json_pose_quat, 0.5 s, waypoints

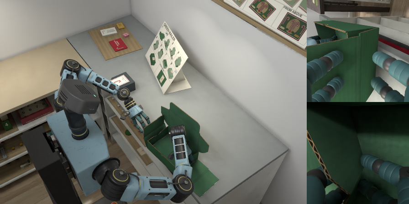R 484 -158 18, 4 -30 -95, -11 95 -31, 0, tips 18 -5 131, 19 10 128, -19 6 130, -19 -10 131. L 413 111 93, 9 -81 -57, -6 57 -82, 34, tips 18 25 131, 19 -25 131, -19 -25 131, -19 25 131. Base. Camera -97 -772 1394, 37 57 -73, 83 -56 -2
{"right": {"position": [0.484, -0.158, 0.018], "rotation": [0.011, -0.058, 0.986, -0.154], "gripper": 0.000, "thumb": [0.018, -0.005, 0.131], "index": [0.019, 0.010, 0.128], "middle": [-0.019, 0.006, 0.130], "ring": [-0.019, -0.010, 0.131]}, "left": {"position": [0.413, 0.111, 0.093], "rotation": [0.025, -0.050, 0.886, -0.461], "gripper": 0.034, "thumb": [0.018, 0.025, 0.131], "index": [0.019, -0.025, 0.131], "middle": [-0.019, -0.025, 0.131], "ring": [-0.019, 0.025, 0.131]}, "base": [0.000, 0.000, 0.000]}

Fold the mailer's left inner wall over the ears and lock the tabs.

{"right": {"position": [0.484, -0.159, 0.013], "rotation": [0.012, -0.057, 0.986, -0.154], "thumb": [0.019, 0.001, 0.128], "index": [0.019, 0.011, 0.130], "middle": [-0.019, 0.003, 0.129], "ring": [-0.019, 0.000, 0.127]}, "left": {"position": [0.419, 0.060, 0.100], "rotation": [0.027, -0.052, 0.874, -0.482], "index": [0.019, -0.026, 0.131]}}
